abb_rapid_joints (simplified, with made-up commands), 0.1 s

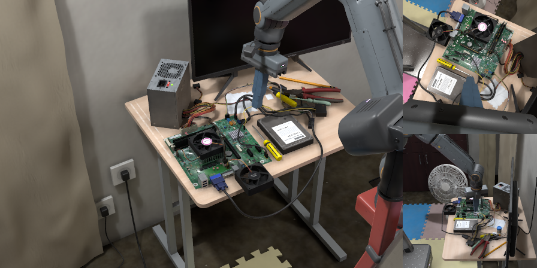R joints 2 34 101 12 49 65, 683 13 101, -5 18 -98, 97 25 0, 0. Torso joints 456. Camera -564 814 1312, 67 -33 -67, -48 -88 -4
MoveAbsJ [2.2,33.8,100.7,12.3,49.1,64.8], v10, fine, tool0;
g_MoveTo 0.0;
Set_torso [455.6];

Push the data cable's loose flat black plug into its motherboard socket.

MoveAbsJ [4.3,37.4,96.3,15.6,49.1,69.0], v300, fine, tool0;
g_MoveTo 1.4;
